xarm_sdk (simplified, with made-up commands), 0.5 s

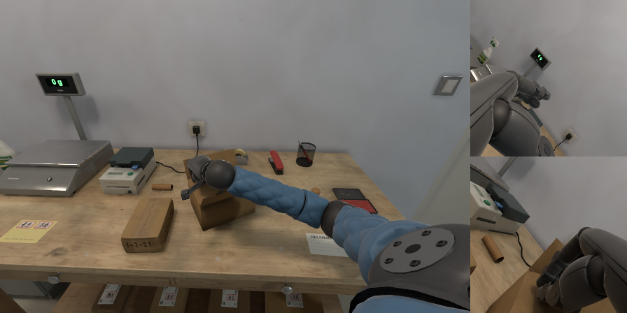R 604 -345 145, 41 -18 -90, 88 -18 43, 0, tips 16 41 123, 24 52 125, 6 50 124, -13 51 121. L 469 55 484, 21 -96 -15, -98 -22 0, 96, tips 17 13 122, 29 -106 124, 6 -107 125, -18 -107 121. Camera 110 -62 558, 64 -59 -50, -68 -74 0
right.set_servo_cartesian([603.6, -345.3, 144.8, 154.1, 5.0, 76.4])
right.set_gripper_position(0)
right.move_thumb(16.2, 40.8, 123.3)
right.move_index(23.9, 51.8, 124.6)
right.move_middle(5.6, 50.3, 124.2)
right.move_ring(-13.0, 51.3, 121.0)
left.set_servo_cartesian([468.7, 54.5, 484.4, -178.1, -81.2, -79.3])
left.set_gripper_position(850)
left.move_thumb(16.8, 12.6, 122.0)
left.move_index(29.1, -105.9, 123.5)
left.move_middle(5.6, -106.9, 124.6)
left.move_ring(-18.0, -107.0, 121.0)

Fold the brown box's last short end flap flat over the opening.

right.set_servo_cartesian([598.2, -367.9, 128.8, 154.9, 5.2, 75.8])
right.move_thumb(17.5, 48.8, 120.1)
right.move_index(23.4, 47.0, 122.7)
right.move_middle(5.6, 48.0, 123.1)
right.move_ring(-13.5, 51.8, 121.2)
left.set_servo_cartesian([468.5, 54.9, 484.6, -177.8, -81.2, -79.7])
